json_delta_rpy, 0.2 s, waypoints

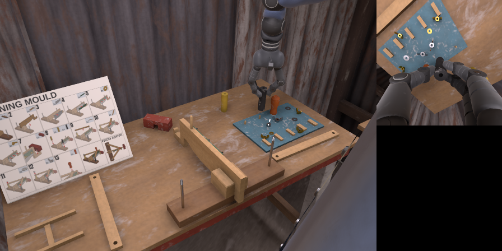R 784 -607 960, 1 0 -100, 71 70 0, 14, tips 0 -19 175, 15 17 177, -15 18 177. Base. Camera 58 247 1593, 67 -45 -59, -58 -82 -3

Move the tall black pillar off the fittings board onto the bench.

{"arm": {"position": {"x": 48.8, "y": -4.9, "z": 8.0}, "rotation": {"roll": -0.2, "pitch": 0.0, "yaw": 0.8}, "grip": 0.00, "thumb": {"thumb_x": 0.0, "thumb_y": 21.7, "thumb_z": -10.2}, "index": {"index_x": 0.0, "index_y": -16.6, "index_z": -6.5}, "middle": {"middle_x": 0.0, "middle_y": -17.9, "middle_z": -7.4}}, "base": {"forward": 0.1, "left": 0.0, "turn_left": 0.0}}
